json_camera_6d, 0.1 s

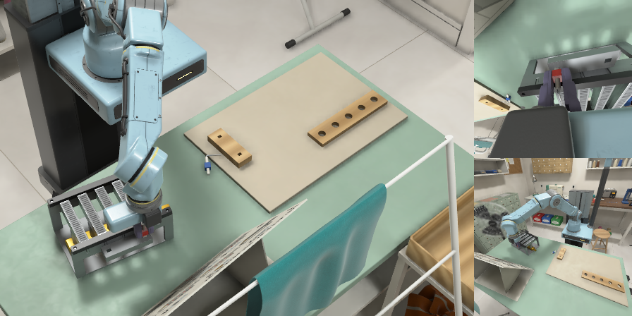R -178 138 1559, -3 66 75, -87 35 -34, 13. Camera 1369, 3 -66 -75
{"arm": {"position": [-0.178, 0.138, 1.559], "rotation": [0.485, 0.667, -0.566, -0.874, 0.349, -0.338], "gripper": 0.013}}

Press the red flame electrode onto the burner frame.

{"arm": {"position": [-0.178, 0.141, 1.562], "rotation": [0.484, 0.668, -0.565, -0.874, 0.348, -0.338], "gripper": 0.000}}
